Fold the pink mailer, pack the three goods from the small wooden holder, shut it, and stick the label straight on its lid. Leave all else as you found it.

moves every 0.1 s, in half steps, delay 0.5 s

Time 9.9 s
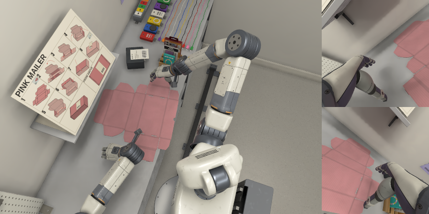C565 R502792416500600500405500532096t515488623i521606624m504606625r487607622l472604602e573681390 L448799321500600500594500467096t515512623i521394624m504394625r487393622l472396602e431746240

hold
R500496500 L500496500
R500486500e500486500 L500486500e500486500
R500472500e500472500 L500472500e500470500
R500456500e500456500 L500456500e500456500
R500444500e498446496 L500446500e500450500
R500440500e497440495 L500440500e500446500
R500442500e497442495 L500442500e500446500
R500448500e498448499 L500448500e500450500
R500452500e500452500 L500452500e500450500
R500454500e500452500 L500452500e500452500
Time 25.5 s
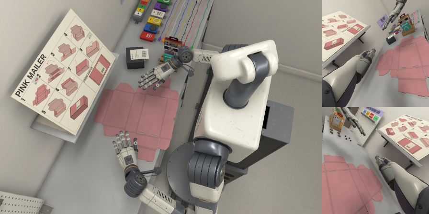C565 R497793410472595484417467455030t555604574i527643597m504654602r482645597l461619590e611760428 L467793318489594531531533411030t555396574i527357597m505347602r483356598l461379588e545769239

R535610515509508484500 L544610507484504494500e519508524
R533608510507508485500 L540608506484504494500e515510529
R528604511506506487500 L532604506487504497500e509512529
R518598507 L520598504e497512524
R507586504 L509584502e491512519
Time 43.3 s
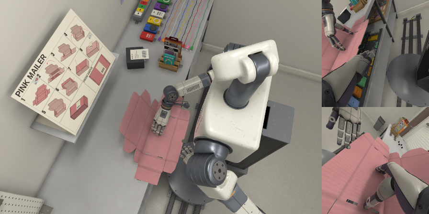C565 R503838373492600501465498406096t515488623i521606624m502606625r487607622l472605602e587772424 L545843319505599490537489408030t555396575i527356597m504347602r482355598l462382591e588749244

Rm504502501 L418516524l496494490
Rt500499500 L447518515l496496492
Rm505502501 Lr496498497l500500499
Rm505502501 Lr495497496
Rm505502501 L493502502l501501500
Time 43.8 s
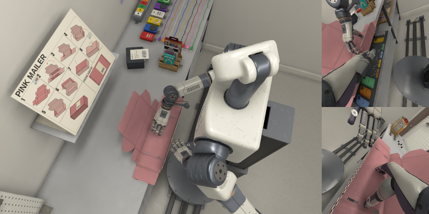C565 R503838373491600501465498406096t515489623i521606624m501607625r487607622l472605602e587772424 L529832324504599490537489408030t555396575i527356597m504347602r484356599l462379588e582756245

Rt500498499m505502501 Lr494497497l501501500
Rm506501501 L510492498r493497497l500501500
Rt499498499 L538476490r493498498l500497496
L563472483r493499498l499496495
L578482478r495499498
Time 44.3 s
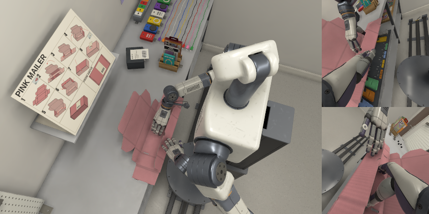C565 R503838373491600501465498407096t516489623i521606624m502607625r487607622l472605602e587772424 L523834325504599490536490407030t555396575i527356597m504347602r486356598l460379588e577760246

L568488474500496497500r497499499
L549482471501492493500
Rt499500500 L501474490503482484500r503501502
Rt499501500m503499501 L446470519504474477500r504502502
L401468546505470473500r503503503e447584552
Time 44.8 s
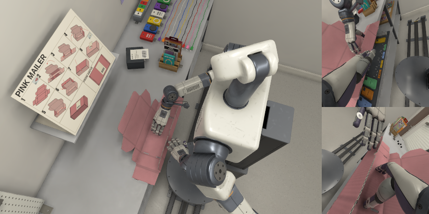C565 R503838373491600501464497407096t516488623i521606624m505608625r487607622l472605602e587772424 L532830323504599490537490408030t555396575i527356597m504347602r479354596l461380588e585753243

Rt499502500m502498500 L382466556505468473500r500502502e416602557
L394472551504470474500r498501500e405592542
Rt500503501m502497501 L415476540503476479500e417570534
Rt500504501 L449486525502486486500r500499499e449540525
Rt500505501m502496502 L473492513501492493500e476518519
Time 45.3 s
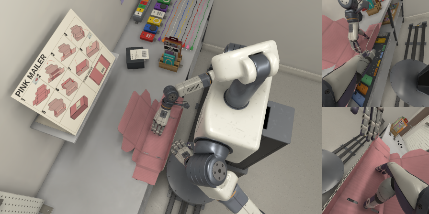C565 R503838373491600501465498407096t515488622i521606624m505608625r487607622l472605602e587772424 L531824323517598495549487414030t555396575i527356597m505347602r484355597l460379588e585754245

L489498506e492508509
Rm501495502
Rm501494502
hold
Rm501493503
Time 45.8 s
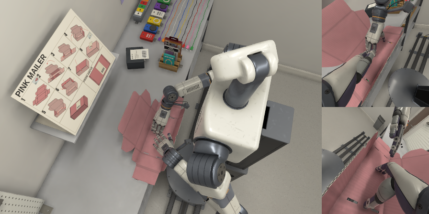C565 R503838373492600501465498406096t515488622i521606624m505609624r487607622l472605602e587772424 L514819332532595501560481422030t555396575i527356597m505347602r482355597l460379588e569768253

hold
Rm501492503
Rm501492502
hold
Rm501491502 Ll500501500
hold
Rm501491502 Ll500498497
hold
Rm501490502 Ll499497497
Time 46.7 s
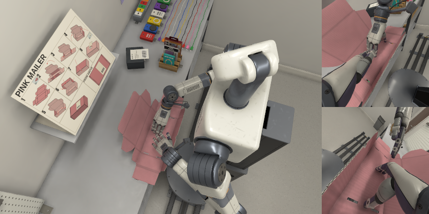C565 R503838373492600501465498406096t515488622i521606624m504608625r487607622l472605602e587772424 L514819332532595501560481422030t555396575i527356597m505347602r483355597l460379588e569768253

Lt507504502i499503503m500501501l499497497
Lt522526516i497513513m500510509r501504504
Rm501489502 Lt518556535i496523520m499521516r502515514l503503504
Lt488582545i496531521m499536519r504525519l506508509
Lt442590533i497522513m500531512r504529518l509510510
Li498515507m500523507r502519510l508512509
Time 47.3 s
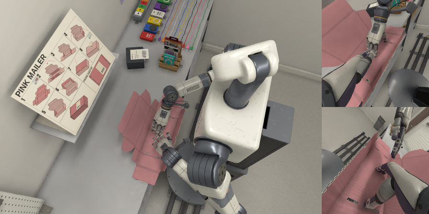C565 R503838372492600501465498406096t515488622i521606624m504608625r487607622l472605602e587772424 L514819332532595501560481422030t556396575i527357597m505347602r483355597l461379588e569768253

Rm502489502 Lt467532501m500511503r501513505l505508506
Lt491512497l502505504
Rm502488503 Lt494504498m500502500
L496514502502500501500t495502499
L489544509509506505500
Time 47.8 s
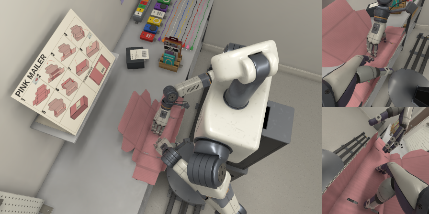C565 R503838372492600501465498406096t515488622i521606624m504607625r487607622l472605602e586772424 L514819332532595501560481422090t539492626i522390622m504386623r487384619l468388597e569768253

Rm501488502 L480568514509508505500
L470566516500506500500
L461544517488502492500
L456518520476500485500e419540541
L457506519472500481500e406538538
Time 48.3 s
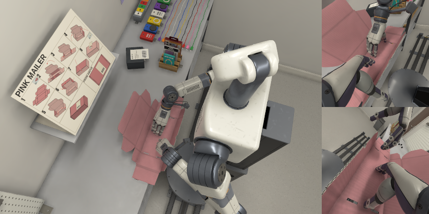C565 R503838372492600501465498406096t515488622i521606624m504607625r487607622l472605602e586772424 L514820332531595502560482422096t516512623i521394624m504394625r487393622l471396602e568768253

Rt501504501 L465510512476500485500e412526519
Rm502488502 L481518507487500491500t499498501e439514506
L492516503494500495500t499496501e469506496
L498516499
Lt499492503r498496499
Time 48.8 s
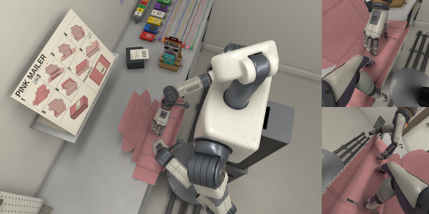C565 R503838372492600501465498406096t515488622i521606624m504607625r487607622l472605602e586772424 L507831336536593495556474421096t516514622i521394624m504394625r487393622l472396602e554775259

Lt500489504m499497500r497495499
Lt500488504r497494499
Rt502504501 Lt499488504
Lt499490503m498496500r496493498
Rm502488502 Lr496492498
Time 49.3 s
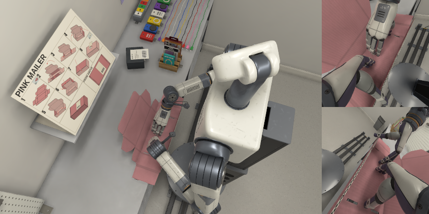C565 R503838372491600501465498406096t515488622i521606624m504607625r487607622l472605602e586772424 L503831337540591488555466424096t515519620i521394624m505395625r489397622l472396602e546777259

Lt499489503m498496499r495492498
Lr496492498
R506494508504502495500 Lm499495499r496491498
R509456511504506495500 Lt500491503m499496500r495491497
R512416516503512497500t501501501 Lr495490497
R518388521501522498500t499497500m499505499e544478520 Lt499496501m499495500r495489497
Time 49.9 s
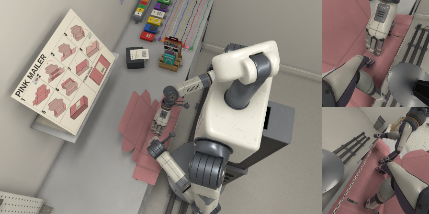C565 R503838372491600501465498406096t515488622i521606624m504607625r487607622l472605602e586772424 L503831337540591488554466423096t515514622i521394624m504395625r489396622l472396602e546777259

R542402531500530497500t499496500m499510499e572466518 Lt499498500r495489497
R571432541498536496500m499510498 Lt499499500r495489497
R598464549497538495500 Lt499501499r495489496
R613486550497540495500 Lt499502499m500494499r495488496
R615498550497538495500e634400505 Lt499503499
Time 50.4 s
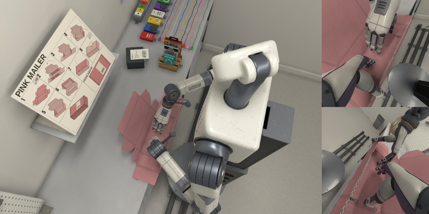C565 R505828374493600502461499408094t516491624i521606624m506595627r487607622l472605602e591770427 L503831337539591488555466423096t515507625i521394624m504395625r488396622l472396602e546777259

R617502549497538495500 Lt499503499
R617508549497538495500 Lr496490497
R614516546498540496500
R598544537498538496500
R574578519500534497500 Lm501494500r497490497
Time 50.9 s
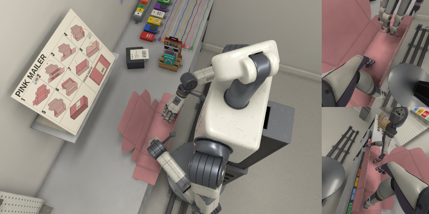C565 R525815384496600502436499424096t515488623i521606624m504606625r487607622l472605602e619753431 L503831337539591489555467423096t515508624i521394624m503394625r487393621l472396602e546777259

R533594508500526497500 Lt500499500
R496588505501516498500e491554455 Lt500498500
R453558517e469566481 Lt500497500
R420528528501502498500
R397502521502500494500 Lm500494499r497493498
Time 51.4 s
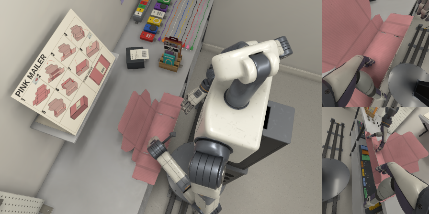C565 R551820394499600500415499447096t515488623i521606624m504606625r487607622l472605602e639731425 L503831337539591489555467423096t515511623i521394624m504394625r487393621l472396602e547777259

R389490496505500488500l499500500
R402488460506500484500 Lr497494498
R421490429507500482500 Lt500503500r497495498
R451492413507500485500 Lt500504500m499497499r497496499
R481496412i502505498 Lr498497499
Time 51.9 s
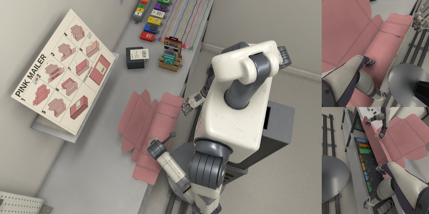C565 R545835397500600501410500456096t515488623i521606624m504606625r487607622l473604602e633746420 L503831337539592489556467424096t516508623i521394624m504393626r487391621l472396602e547777259

R504484461i501503499 Lm499498500r498498499
R509462529497500503500 Lr498499500
R507438583495500509500e528456577 Lt498497501m499500501r498500500
R504424599491500516500e532438597 Lt497497501r498502501
R487428597490498518500e518442598 Lt497496501m499500501
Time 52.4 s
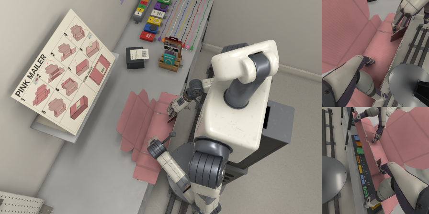C565 R527832386512599506411513456096t515488623i521605624m504606625r487607622l472605602e621764403 L503831337539592489556467424096t516513622i521394624m504391625r487389621l472396602e547777259

R458444594493498515500i500499500e485464593 Lt498495501r499502501
R428468591e449496583 Lt498494501m500500501r499502501
R411486590i500499500e425518570 Lt498495501r499503501
R404498586 Lt499495501r499504501
R402502582 Lt499495501m499500500r499504501
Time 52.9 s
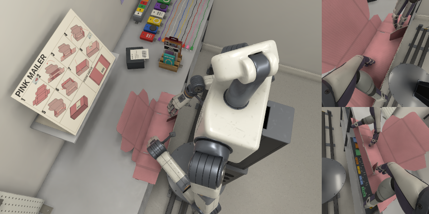C565 R529821395505600503410506456096t515488623i521607624m504606625r487607622l472605602e626754417 L503831337539592489555467423096t515515622i521394624m504392625r487390621l472396602e546777259

R425504562 Lt499495501m499500500
R458502533 Lt499495501r500504501
Lt499498500r500504502
Lr500504502
Lr500505502
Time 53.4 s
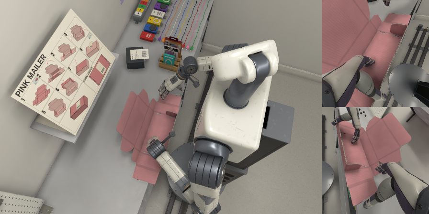C565 R511815416501600500411501455096t515488623i521606624m504606625r487607622l471605602e610757434 L502831338539592489555467423096t515511623i521394624m504393625r487391621l472396602e546777259

hold
R499502502 Lt499500500
R497502500 Lm499500500r500506502
Lt500499500
R497502500
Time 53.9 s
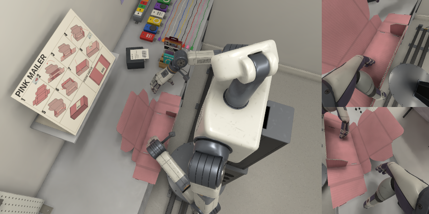C565 R504815422501600500411501455096t515488623i521606624m504606625r487607622l471605602e605758436 L502832338539592489555467423096t515508623i521394624m504393625r487391621l472396602e546777259

Lm498500500r500506502
Lr500507502
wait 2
R476528500 Lt498499500
R457558500
R450582491 Lr500507503
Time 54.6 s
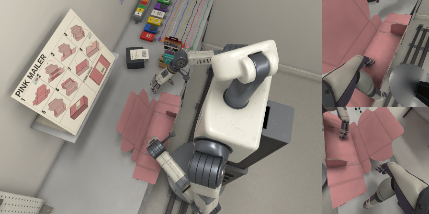C565 R504815422501600500411501455096t515488623i521606624m504606625r487607622l471605602e605758436 L502832338538592489555468423096t516508623i521394624m504394625r487392621l472396602e546777259

R464586477
R497572463
R533550459e529512461 Lm500499500
R568516464 Lr499505501
R588494463 Lr499504501
R587484449500500500500
R572484427 Lr498503501
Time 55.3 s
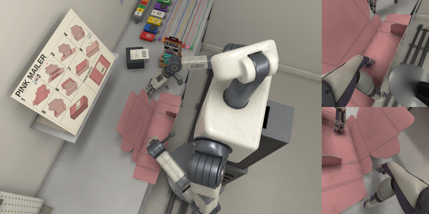C565 R496830419501600500411501455096t515488623i521606624m504606625r487607622l471605602e596766431 L502832338538592489556468423096t516508623i521394624m503394625r488395622l472396602e546777259

R540490408e547506434 Lm500498501
R510498397
R475510404500500500500 Lm501497500r498502501
R455514424i501500500 Lr498502500
R475490480497500500500
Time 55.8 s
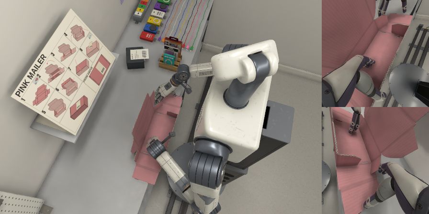C565 R512832409500600500410500455096t515488623i521606624m504606625r487607622l471605602e612761424 L502832338538592489555467423096t515509622i521394624m503395625r488395622l472396602e546777259

R509458535494502500500 Lr498501500
R536440571485508502500 Lt500499501
R542444574473514503500i500501500e550436570 Lm501497501
R537456567466516505500 Lr497500501
R534466559465516507500
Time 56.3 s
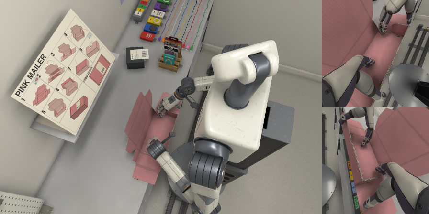C565 R511833389500600500410500456096t515488623i521605624m504606625r487607622l471605602e611768410 L502832337539592489555467423096t515509622i521394624m503394625r488395622l472396602e546777259

R528480556465516509500
R524492555465516512500e525456529 Lr498499500
R518506555466516515500 Lm502497500
R515514553467514519500
R513522549467514522500 Lr497498499
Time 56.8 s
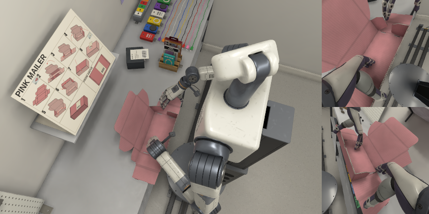C565 R519821402497598483407491464096t515488623i521606624m504606625r487607622l471605602e621754425 L502832337539592489555467423096t515510623i521394624m503394625r488395622l472396602e546777259

R512524547469512523500 Lr497498499
R510528546469512523500
R510526546470512522500
R508524539474510520500
R505518528481508515500 Lr498498500
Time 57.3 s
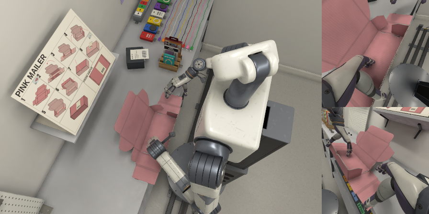C565 R524820414482589459406472480096t515488623i521606624m504606625r487607622l471605602e626751424 L502832337539592489556467423096t515510623i521394624m504394625r488394622l472396602e546777259

R501510517489504509500
R501506508495502503500
hold
hold
Lm502498500
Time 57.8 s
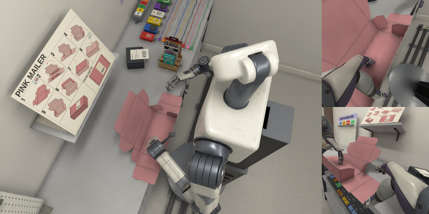C565 R526825423462572442412452498096t515488623i521606624m504606625r487607622l471605602e619761415 L502832337539592489556467424096t515510623i521394624m504393625r487394622l472396602e546777259

Lr498497499
hold
Lm501499501
Lm500499501
R493516499495498503500 Lt499496501i500502501m499502501r499500500l500501501
R483542496486496507500
R472558486479494509500 Lt499495501i500503501m499505501r499503500l501502501
